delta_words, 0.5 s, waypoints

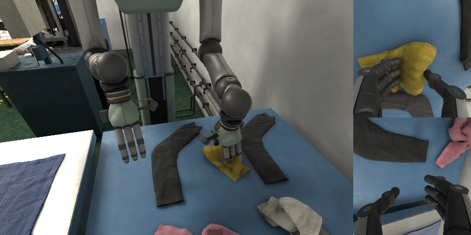R -134 396 353, 14 93 -35, 33 -37 -87, 50, tips 0 -35 145, 23 32 146, 0 33 147, -23 33 146. L 152 498 439, 0 98 18, -40 -16 90, 45, tips 0 32 145, 23 -30 147, 0 -30 147, -23 -30 146. Base. Camera 1378, -1 62 78, 100 2 0

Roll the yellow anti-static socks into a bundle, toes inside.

R right 0 open 1t500499500i500501500m500500500r500500500 L right 5 up 1 near 11 tipnear 3 close 1t500501500i500500500m500500500r500500500 B500500500
